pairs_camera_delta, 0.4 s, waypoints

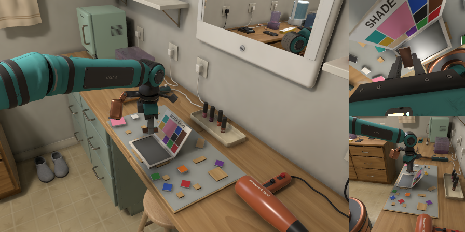R -91 45 1018, -3 84 54, 18 53 -82, 28. Base. Camera 663, 3 -85 -53

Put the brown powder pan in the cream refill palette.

position x=+45 y=+70 z=-57 rotation rx=+0.3 ry=-18.1 rz=-11.7 grip=-4 | base forward=+0 left=+0 turn_left=+0.0
